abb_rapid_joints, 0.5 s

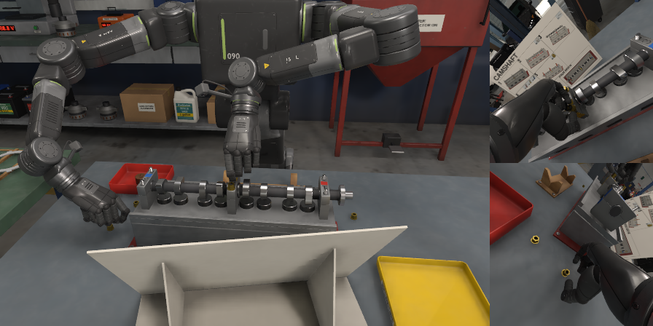R joints 73 55 -101 72 131 -57 -94, 450 -312 19, 0 1 -100, 0 100 1, 23, tips 16 21 106, 17 73 108, 7 43 74, -10 40 66, -22 39 59. L joints 96 20 -109 117 49 -80 106, 417 10 159, 0 -1 -100, -100 0 0, 9, tips 18 -30 107, 18 -65 108, 6 -44 74, -10 -40 66, -22 -39 59. Torso joints 342. Base. Camera 1079 128 582, -86 -13 -50, -13 99 -2
T_ROB_R: MoveAbsJ [72.7,55.5,-101.3,72.4,130.8,-57.2,-94.2], vmax, fine, tool0;
T_ROB_R: g_MoveTo 22.6;
T_ROB_R: Set_thumb [16.3,20.7,106.1];
T_ROB_R: Set_index [16.7,73.5,108.0];
T_ROB_R: Set_middle [6.7,43.2,73.7];
T_ROB_R: Set_ring [-10.1,40.3,65.9];
T_ROB_R: Set_little [-21.6,39.4,59.2];
T_ROB_L: MoveAbsJ [95.8,20.0,-108.6,117.2,49.2,-79.9,106.1], vmax, fine, tool0;
T_ROB_L: g_MoveTo 9.0;
T_ROB_L: Set_thumb [17.6,-30.1,106.5];
T_ROB_L: Set_index [17.8,-64.5,107.7];
T_ROB_L: Set_middle [6.2,-43.7,74.1];
T_ROB_L: Set_ring [-9.8,-39.8,66.0];
T_ROB_L: Set_little [-21.7,-39.5,59.5];
Set_torso [342.3];
Set_base [0.0,0.0,0.0];

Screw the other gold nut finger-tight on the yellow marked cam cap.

T_ROB_R: MoveAbsJ [72.8,55.4,-101.3,72.4,130.8,-57.1,-94.1], vmax, fine, tool0;
T_ROB_R: g_MoveTo 22.8;
T_ROB_R: Set_thumb [16.2,20.7,106.0];
T_ROB_R: Set_middle [6.7,43.2,73.8];
T_ROB_R: Set_ring [-10.1,40.3,66.1];
T_ROB_R: Set_little [-20.8,39.5,59.3];
T_ROB_L: MoveAbsJ [94.4,1.7,-106.3,93.6,78.4,-107.6,156.5], vmax, fine, tool0;
T_ROB_L: g_MoveTo 9.3;
T_ROB_L: Set_thumb [17.6,-30.0,106.6];
T_ROB_L: Set_index [17.8,-64.1,107.3];
T_ROB_L: Set_middle [6.2,-43.8,74.7];
T_ROB_L: Set_ring [-9.8,-39.7,66.0];
T_ROB_L: Set_little [-21.5,-39.5,59.6];
Set_base [0.1,-0.1,0.0];
